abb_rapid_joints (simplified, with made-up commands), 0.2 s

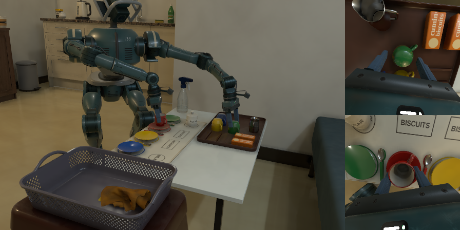R joints 88 -13 -111 76 -92 58 21, 389 179 63, 7 20 -98, 94 -34 0, 59. L joints 59 65 -70 69 70 -68 -134, 516 539 55, 20 16 -97, 64 -77 1, 78. Torso joints 15. Base. Camera 1752 -201 543, -90 30 -31, 30 95 4
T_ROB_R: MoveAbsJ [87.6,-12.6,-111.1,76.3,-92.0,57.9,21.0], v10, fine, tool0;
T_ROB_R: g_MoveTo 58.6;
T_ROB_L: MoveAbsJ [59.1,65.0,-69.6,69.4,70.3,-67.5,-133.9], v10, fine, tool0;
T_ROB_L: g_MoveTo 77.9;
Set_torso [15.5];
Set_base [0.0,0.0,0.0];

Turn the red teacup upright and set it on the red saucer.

T_ROB_R: MoveAbsJ [86.8,-12.9,-111.7,75.6,-92.5,57.3,21.0], v40, fine, tool0;
T_ROB_R: g_MoveTo 50.5;
T_ROB_L: MoveAbsJ [57.8,64.0,-69.8,67.9,69.8,-65.3,-133.9], v80, fine, tool0;
T_ROB_L: g_MoveTo 49.9;
